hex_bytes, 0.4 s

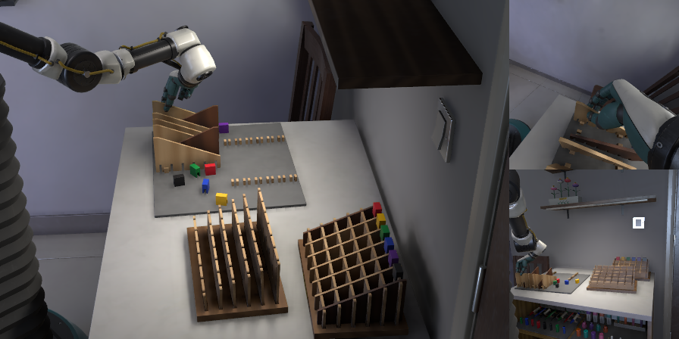R -246 973 1898, -39 92 2, -7 -5 100, 1, tips 15 39 124, 24 54 125, 6 55 125, -10 40 64, -21 40 58. Base. Camera 1067, -1 53 85, 100 1 0

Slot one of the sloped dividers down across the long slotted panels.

88E80B6AC800800800FE68008008007FC7F27FB8067E97FA8018007D87FD8027DB800800800
